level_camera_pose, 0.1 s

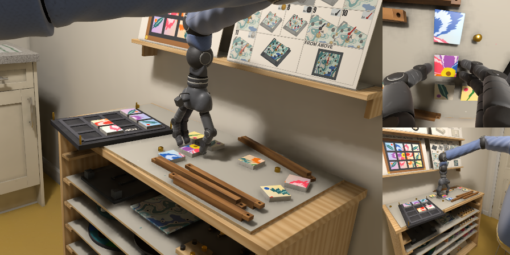R 35 451 1157, 0 100 0, -68 -1 73, 64, tips 0 -44 177, 15 42 178, -15 42 178. Base. Camera 493, 2 33 94, 100 -7 0
R509613539500600500432499573064t500500500i500500500m500500500 B500500500

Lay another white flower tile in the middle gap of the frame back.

R509615539500600500432499573058t500502500i500498500m500499500
